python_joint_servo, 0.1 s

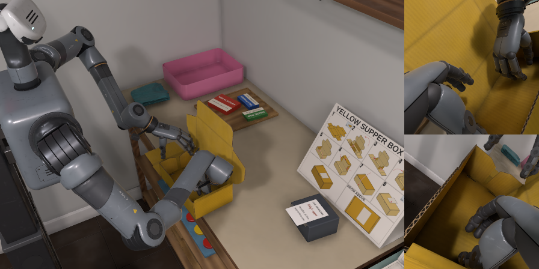R joints 19 29 -36 92 64 -68 -56, 487 -85 20, -1 -2 -100, 3 100 -2, 34, tips 17 22 123, 26 72 125, 6 72 125, -15 73 121. L joints 63 66 -112 119 -20 -37 111, 464 81 111, 15 -13 -98, -86 47 -20, 94, tips 17 8 123, 29 -102 124, 6 -102 125, -17 -102 121. Torso joints 767. Base. Camera 38 -1065 1123, 34 72 -61, 88 -46 -6
right.servo_j([0.327, 0.501, -0.632, 1.603, 1.110, -1.190, -0.983])
right.gripper.move(0.034)
right.move_thumb(0.017, 0.022, 0.123)
right.move_index(0.026, 0.072, 0.125)
right.move_middle(0.006, 0.072, 0.125)
right.move_ring(-0.015, 0.073, 0.121)
left.servo_j([1.099, 1.147, -1.955, 2.073, -0.348, -0.643, 1.944])
left.gripper.move(0.094)
left.move_thumb(0.017, 0.008, 0.123)
left.move_index(0.029, -0.102, 0.124)
left.move_middle(0.006, -0.102, 0.125)
left.move_ring(-0.017, -0.102, 0.121)
torso.move(0.767)
base.move(0.000, 0.000, 0.000)

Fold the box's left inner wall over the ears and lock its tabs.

right.servo_j([0.330, 0.493, -0.650, 1.575, 1.088, -1.180, -0.983])
right.gripper.move(0.037)
right.move_index(0.027, 0.078, 0.127)
right.move_ring(-0.015, 0.073, 0.120)
left.servo_j([1.028, 1.213, -1.880, 2.016, -0.551, -0.438, 1.979])
left.gripper.move(0.093)
left.move_thumb(0.017, 0.008, 0.124)
left.move_middle(0.006, -0.101, 0.125)
left.move_ring(-0.018, -0.101, 0.121)
torso.move(0.766)
